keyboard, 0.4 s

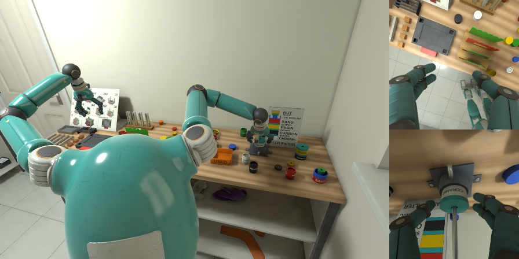R 315 627 960, 20 86 46, -92 0 38, 72, tips 0 -45 145, 12 44 147, -12 44 147. L -559 425 997, 1 97 25, 100 -1 0, 70, tips 0 44 145, 12 -43 146, -12 -43 146. Base. Camera 708, -3 49 87, 100 6 0

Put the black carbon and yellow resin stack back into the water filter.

R> d21 r22 s36 z2
